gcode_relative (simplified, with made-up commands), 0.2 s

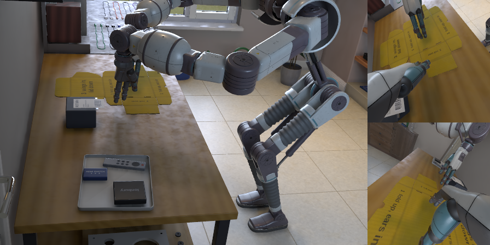R 739 -84 805, 0 -1 -100, 26 96 -1, 119, tips 21 -14 152, 30 130 154, 6 130 155. L 809 253 848, -10 53 -84, -16 83 54, 35, tips 72 -128 91, 37 -177 119, 6 -190 126. Base. Camera 1028 1817 1633, -24 -85 -48, -97 22 9

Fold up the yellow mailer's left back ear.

T1 G91 G1 X0.6 Y-0.3 Z-1.3
T2 G91 G1 X1.0 Y-0.6 Z-0.7
